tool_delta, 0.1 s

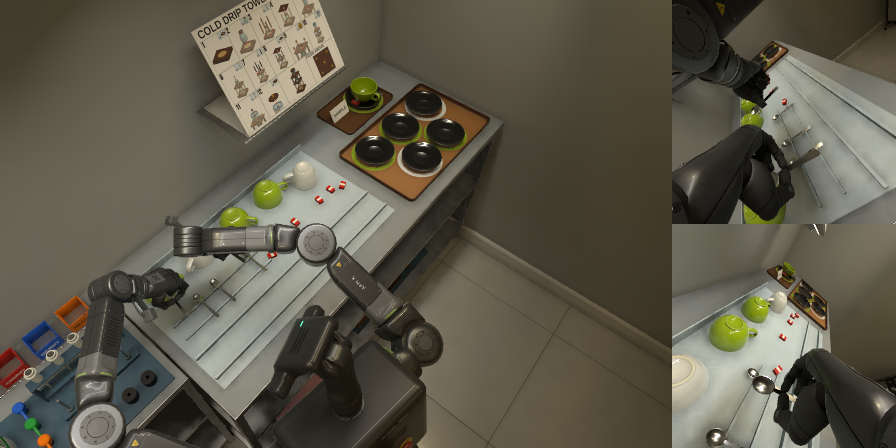R -289 1146 715, 0 100 0, 65 0 76, 0, tips 17 36 106, 19 52 107, 6 43 69, -10 41 61, -22 40 55. L -417 1146 568, 0 100 -1, -64 0 -77, 0, tips 17 -37 107, 19 -52 108, 7 -43 68, -10 -41 61, -22 -40 55. Base. Camera 1284, 0 81 58, 100 0 0

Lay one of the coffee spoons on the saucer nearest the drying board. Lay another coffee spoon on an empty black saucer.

R493518506497501495501t501503499i500499499m500500500r500500501l501500501 L500501500500500500501t501498498i500502499m500500501r500500500l500500501 B500500500
